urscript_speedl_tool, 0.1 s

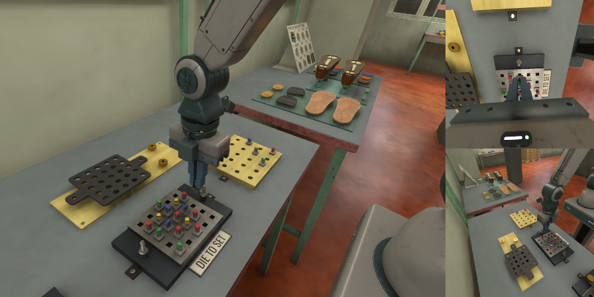R -21 351 402, 0 100 0, 86 0 -51, 6. Base. Camera 448, 5 55 83, 100 -9 0

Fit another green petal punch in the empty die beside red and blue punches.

speedl(in_tool([-0.016, -0.007, 0.082, 0.03, -0.06, 0.10]), a=5)
rq_move(255)
set_base([0.000, 0.000, 0.00])
